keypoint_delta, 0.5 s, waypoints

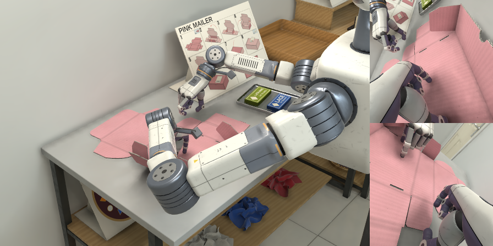R 17 938 1513, -11 99 -9, -75 -14 -65, 28, tips 16 17 107, 16 77 108, 6 44 75, -10 40 66, -21 39 59. L -19 950 1274, 0 100 1, -35 1 -93, 50, tips 16 0 124, 15 -88 125, 6 -44 72, -10 -40 64, -21 -39 58. Base. Camera 967, 0 54 84, 100 0 0

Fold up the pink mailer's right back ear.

R495519502497498496504500502t500500499i501500500m500500499r500500500l500500500 L498518498504500501501501493t500496500i500499500m500500499r500500500l501501499 B500500500
